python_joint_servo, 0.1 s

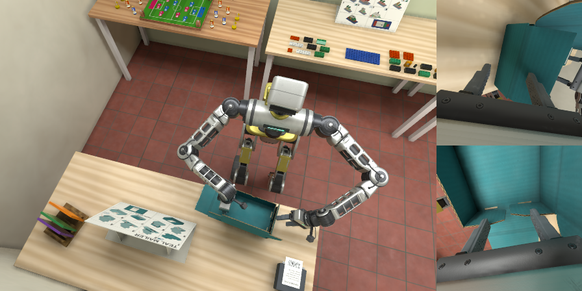R joints 64 35 -63 102 -109 104 -27, 441 -148 861, 1 0 -100, 100 -6 1, 73. L joints 69 57 -79 102 -71 53 32, 459 131 870, 11 -68 -72, -7 -73 68, 65. Torso joints 350. Base. Camera 752 -83 2188, -41 -13 -90, -24 97 -2
right.servo_j([1.124, 0.619, -1.102, 1.784, -1.898, 1.822, -0.479])
right.gripper.move(0.073)
left.servo_j([1.208, 0.990, -1.372, 1.780, -1.247, 0.928, 0.553])
left.gripper.move(0.065)
torso.move(0.350)
base.move(0.000, 0.000, 0.000)

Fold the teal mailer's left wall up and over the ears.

right.servo_j([1.109, 0.619, -1.112, 1.774, -1.903, 1.808, -0.488])
right.gripper.move(0.074)
left.servo_j([1.250, 0.910, -1.419, 1.810, -1.375, 0.917, 0.709])
